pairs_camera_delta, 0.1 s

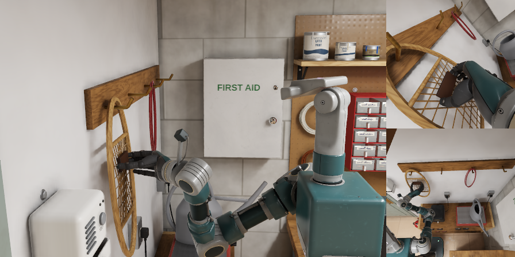R -183 91 1102, -99 5 10, 9 -21 97, 74, tips 16 4 125, 20 93 126, 4 93 125, -12 88 122, -27 89 109. Camera 997, -1 -98 -22

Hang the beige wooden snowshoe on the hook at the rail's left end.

position x=+0 y=+6 z=+3 rotation rx=+0.0 ry=+0.0 rz=+0.1 grip=-15 thumb thumb_x=+3 thumb_y=+34 thumb_z=-4 index index_x=+0 index_y=-21 index_z=+0 middle middle_x=+0 middle_y=-13 middle_z=-1 ring ring_x=+0 ring_y=+0 ring_z=+0 little little_x=+0 little_y=+0 little_z=+0
